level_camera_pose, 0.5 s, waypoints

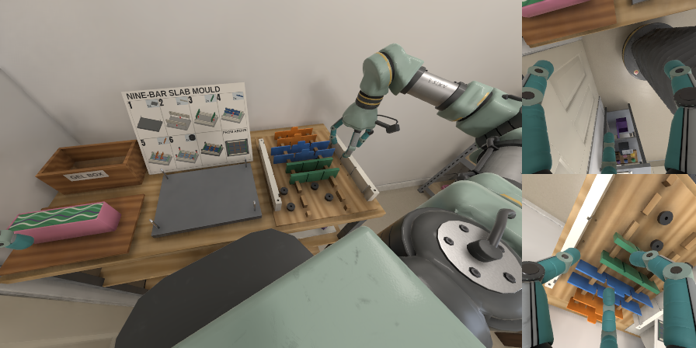R 286 391 448, 0 100 0, -97 0 -25, 68, tips 0 -49 147, 34 19 147, -34 19 147. L -404 243 42, 0 100 1, 88 0 47, 142, tips 0 82 147, 71 -41 147, -71 -41 147. Base. Head -28 50. Camera 541, 0 77 64, 100 0 0
R572598362500600500403500475068t500500500i500500500m500500500 L399561260500600501588500547142t500500500i500500500m500500500 B500500500 E500500

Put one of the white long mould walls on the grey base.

R587613369500600500402500482039t500516499i490494498m510494498 L399561260500600500588500547142
